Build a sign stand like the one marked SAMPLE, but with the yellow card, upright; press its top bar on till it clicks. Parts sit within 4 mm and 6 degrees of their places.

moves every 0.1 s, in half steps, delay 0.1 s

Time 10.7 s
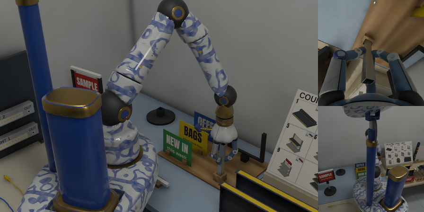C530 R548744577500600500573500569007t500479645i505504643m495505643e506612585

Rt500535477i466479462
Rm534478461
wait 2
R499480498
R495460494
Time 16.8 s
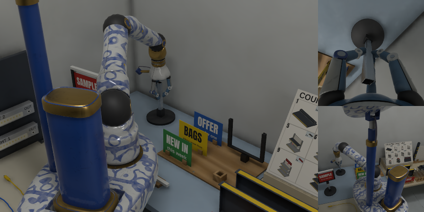C530 R496739691504600504565495575006t500479645i505505643m496505643e459637626

R500510500
R500510500
R500510500
R500510500
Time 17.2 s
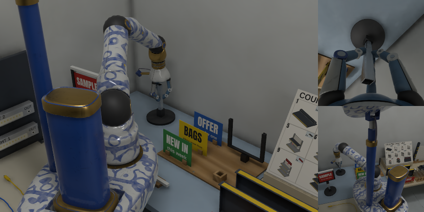C530 R496741691504600504566495575006t500479645i505505643m496505643e459639626

R500508500
hold
hold
Rt500519491i480487484m520487484
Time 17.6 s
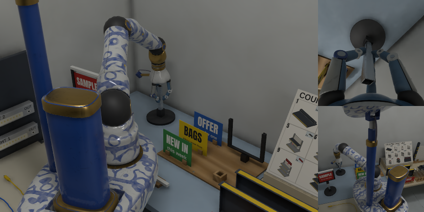C530 R496743691504600504566495575007t500479645i505505643m496505643e460639627

Rt500499500i499500500m501500500
Ri501500500m499500500
Rt500499500i501500500m499500500
Rt500499499i501500499m499500499
Rt500498499i501501499m499501499
Ri502501499m498501499
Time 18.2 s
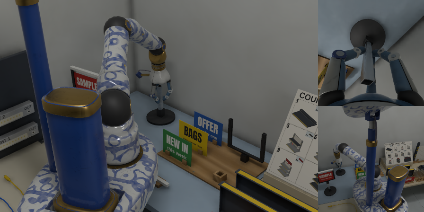C530 R496743691504600504566495575012t500476645i508506644m493506644e460639627

R500500500t500499500
R500490500t500494501i509505502m491504502
R499470498i513506503m486506503
R497442495t500496501i512506502m487506502
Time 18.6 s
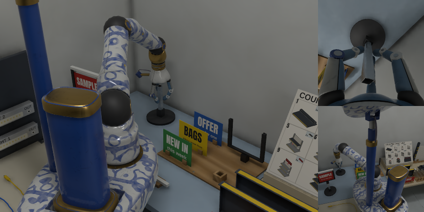C530 R496742691504600504566495575023t500472645i513509644m488509644e459639627

R495416494t500500501i508503501m491504501e485456479
R502408488t500502501m495502501
R516412476t500503501i503501501
R537434453498500501500t500499500i504502500m496502500
